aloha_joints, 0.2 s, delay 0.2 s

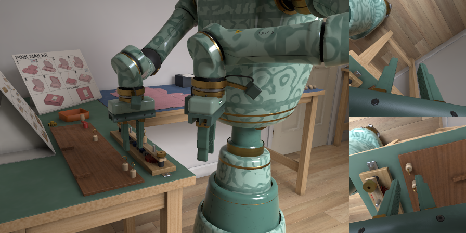R joints 49 -3 -63 76 82 -125 16, 423 48 101, -1 -1 -100, 100 0 -1, 26. L joints 55 65 -72 125 98 -102 -139, 349 279 153, 0 -1 -100, 76 65 0, 35. Torso joints 393. Base. Camera 694 790 403, -45 -85 -28, -88 47 1
[0.966, 1.126, -1.255, 2.184, 1.711, -1.772, -2.421, 0.32, 0.859, -0.057, -1.091, 1.324, 1.438, -2.189, 0.285, 0.24, 0.393, 0.000, 0.000, 0.000]

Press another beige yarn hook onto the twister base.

[0.966, 1.126, -1.255, 2.184, 1.711, -1.771, -2.421, 0.32, 0.828, -0.061, -1.105, 1.268, 1.330, -2.067, 0.187, 0.24, 0.393, 0.000, 0.000, 0.000]
